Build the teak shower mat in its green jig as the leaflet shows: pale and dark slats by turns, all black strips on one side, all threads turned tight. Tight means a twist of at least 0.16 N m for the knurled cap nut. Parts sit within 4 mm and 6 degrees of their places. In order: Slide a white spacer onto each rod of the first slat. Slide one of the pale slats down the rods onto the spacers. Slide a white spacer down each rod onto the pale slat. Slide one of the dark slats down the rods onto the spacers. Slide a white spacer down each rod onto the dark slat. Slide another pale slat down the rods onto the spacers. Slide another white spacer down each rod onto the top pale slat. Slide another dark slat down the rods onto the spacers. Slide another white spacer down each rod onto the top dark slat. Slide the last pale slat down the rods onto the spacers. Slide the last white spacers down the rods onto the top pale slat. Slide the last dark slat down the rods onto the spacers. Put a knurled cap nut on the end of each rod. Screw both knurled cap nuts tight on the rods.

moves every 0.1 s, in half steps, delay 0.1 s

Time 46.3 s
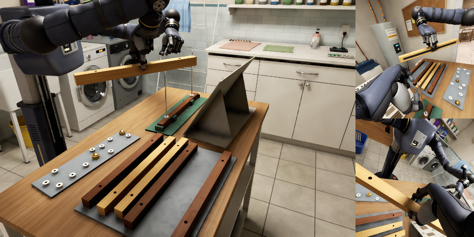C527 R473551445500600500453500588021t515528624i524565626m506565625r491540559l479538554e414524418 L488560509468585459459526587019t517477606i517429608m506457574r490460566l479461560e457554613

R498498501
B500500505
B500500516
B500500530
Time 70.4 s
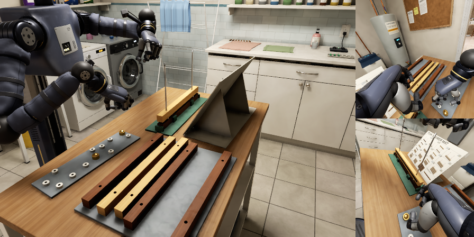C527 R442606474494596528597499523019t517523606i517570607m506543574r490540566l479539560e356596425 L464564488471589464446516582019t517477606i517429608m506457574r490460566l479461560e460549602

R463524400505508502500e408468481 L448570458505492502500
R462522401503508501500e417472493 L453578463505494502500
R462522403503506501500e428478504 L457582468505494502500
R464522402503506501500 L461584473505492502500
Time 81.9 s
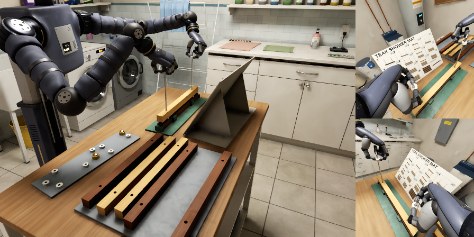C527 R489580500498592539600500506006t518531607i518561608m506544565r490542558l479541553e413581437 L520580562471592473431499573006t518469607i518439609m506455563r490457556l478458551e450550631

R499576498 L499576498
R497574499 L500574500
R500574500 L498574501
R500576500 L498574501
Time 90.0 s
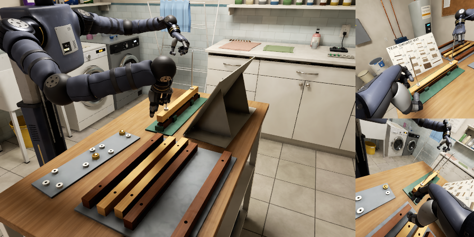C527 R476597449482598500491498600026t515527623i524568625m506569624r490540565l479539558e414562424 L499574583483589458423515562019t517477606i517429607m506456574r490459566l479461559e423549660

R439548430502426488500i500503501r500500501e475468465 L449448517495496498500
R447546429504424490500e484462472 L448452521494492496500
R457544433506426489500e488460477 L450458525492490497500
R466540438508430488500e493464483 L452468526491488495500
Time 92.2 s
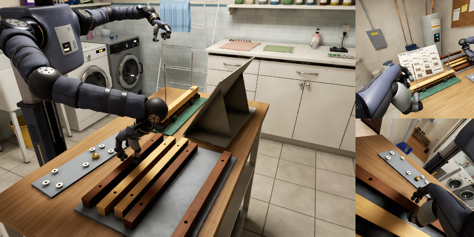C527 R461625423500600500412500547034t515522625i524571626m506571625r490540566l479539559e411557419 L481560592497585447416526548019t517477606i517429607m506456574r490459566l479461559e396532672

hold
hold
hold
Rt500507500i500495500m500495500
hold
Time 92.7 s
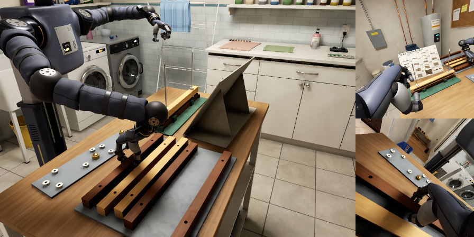C527 R460627423500600500412500547033t515523625i524571626m506571625r490540566l479539559e411558419 L481560592497585447416526548019t517477606i517429607m506456574r490459566l479461559e396532672

Rt500506500i500494500m500495500
Rt500501500i500499500m500499500
Rt501515495i499492497m500493497r500500498l500500499
Rt503530488i498486495m499486494r500500497l500500497
Rt505538482i497480493m499482491r500500497
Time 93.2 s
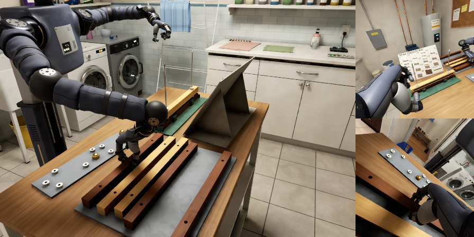C527 R460627423500600500412500547023t515528624i524567625m506567625r490540565l479539559e411558419 L481560592497585447416526548019t517477606i517429607m506456574r490459566l479461559e396532672

R500500500m499482492r500500497l501500497
Rt505536483r500500497
Rr500500497l501501498
Rr500500497l500500498
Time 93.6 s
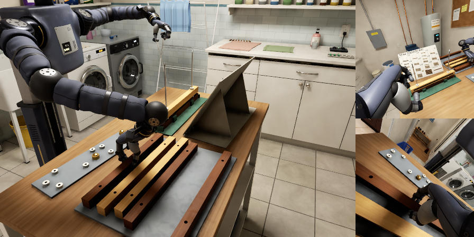C527 R461627423500600500412500547021t515530624i523567625m506567625r490540561l479540555e411558419 L481560592497585447416526548019t517477606i517429607m506456574r490459566l479461559e396532672

hold
Rr500501497l500500498
Rl501499501
hold
hold
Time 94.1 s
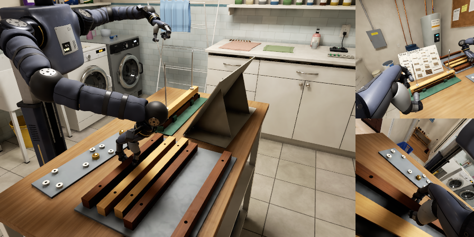C527 R461627423500600500412500547021t515530624i523567625m506567625r490541558l479538554e411558419 L481560592497585447416526548019t517477606i517429607m506456574r490459566l479461559e396532672

hold
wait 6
R500482500
R500464500
R500446500e494472485
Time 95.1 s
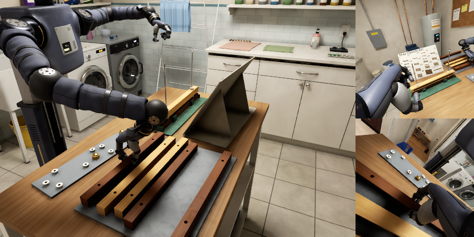C527 R461623423500600500412500547021t515530624i523567625m505567625r490541558l479538554e410557418 L481560592497585447416526548019t517477606i517429607m506456574r490459566l479461559e396532672

R499434503500502500500e493466483
R500428511500516500500e488466481
R501430519500534500500e483464479
R502432527500550500500e478470477
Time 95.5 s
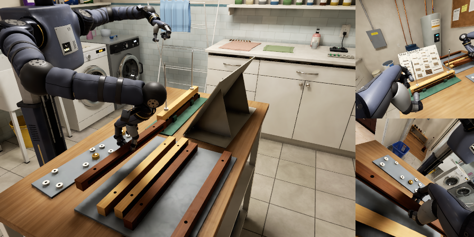C527 R461609425500600500419500558021t515530624i523567625m505567625r490541558l479538554e407549414 L481560592497585447416526548019t517477606i517429607m506456574r490459566l479461559e396532672

R504434535500562500500e468478474
R503436538500566500500e461484473
R503436538500568500500e454482471 L498500501
R503436538502568499500e452482472
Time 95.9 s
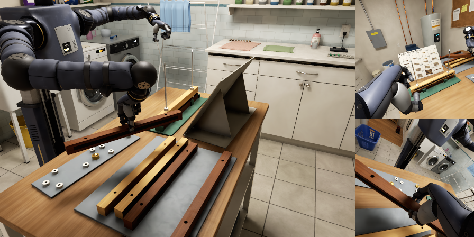C527 R462594433500600499456501590021t515530624i523567625m505567625r490541558l479538554e399544408 L481560592497585447416526548019t517477606i517429607m506456574r490459566l479461559e396532672

R503436538502568499500
R503436538502568499500
R503436538502566499500
R503434540502566499500
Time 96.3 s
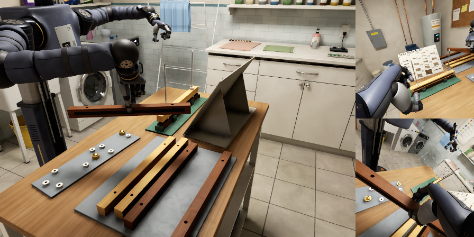C527 R462580441500600499506501600021t515530624i523567625m505567625r490541558l479538554e389540403 L481560592496585447416526548019t517477606i517429607m506456574r490459566l479461559e396532672

R504432546500566500500
R507428560500562500500
R507428575502554499500
R509430585502540499500
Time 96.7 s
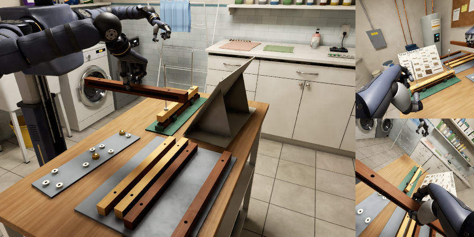C527 R464565454500600500550500587021t515530624i523567625m505567625r490541558l479538554e385536401 L481560592497585448416526548019t517477606i517429607m506456574r490459566l479461559e396532672

R510436589500530500500
R514442592500526500500e549470519
R516448593500526500500e559462528
R526458595500532500500e566462535
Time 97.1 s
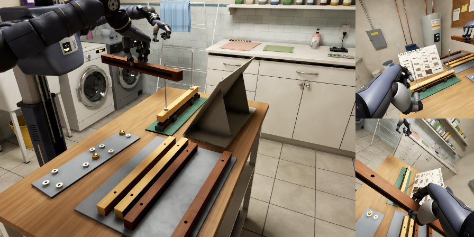C527 R467552474500600499567501574021t515530624i523567625m505567625r490541558l479538554e396529406 L481560592497585448416526548019t517477606i517429607m506456574r490459566l479461559e396532672

R535468596502540499500e573462546
R547482593502550499500e577460557
R558492589500560500500
R564500586500566500500
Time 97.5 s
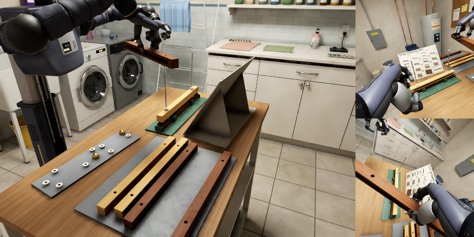C527 R477548495499600500590501545021t515530624i523567625m505567625r490541558l479538554e413520419 L481560592497585448416526548019t517477606i517429607m506456574r490459566l479461559e396532672

R565504584501568497500
R566506583499568498500
R566506581500568500500
R563506580500566500500e561476633
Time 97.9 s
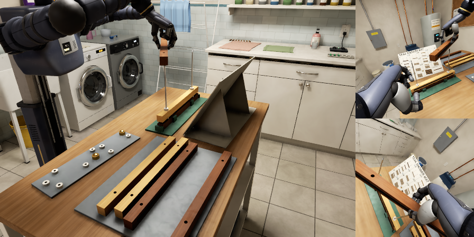C527 R492549514499600500600501495021t515530624i523567625m505567625r490541558l479538554e431513443 L481560592497585448416526548019t517477606i517429607m506456574r490459566l479461559e396532672

R559506575499562498500e546478634
R550510564499550498500e532490621
R538514551500536500500
R524516533500520500500
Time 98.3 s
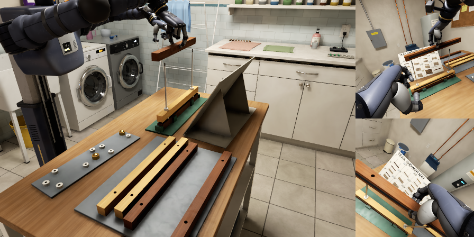C527 R503552529499600500591501458021t516530624i523567625m505567625r490541558l479538554e439511469 L481560593496585447416526548019t517477606i517429607m506456574r490459566l479461559e396532672

R512516519
R505510507
hold
hold
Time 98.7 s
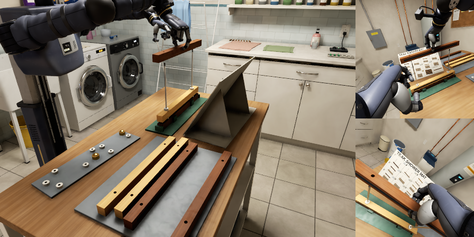C527 R505554531500600500590500456021t516530624i523567625m505567625r490541558l479538554e439513473 L481560592497585447416526548019t517477606i517429607m506456574r490459566l479461559e396532672

hold
hold
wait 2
R497502499499498498500
R496504500501496497500
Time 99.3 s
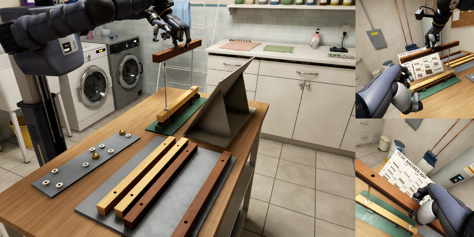C527 R505554531500600500590500456021t516530624i523567625m505567625r490541558l479538554e439513473 L481560592497585447416526548019t517477606i517429607m506456574r490459566l479461559e396532672

R497508499501496497500
R497508499501496497500
R498510501
R500510500
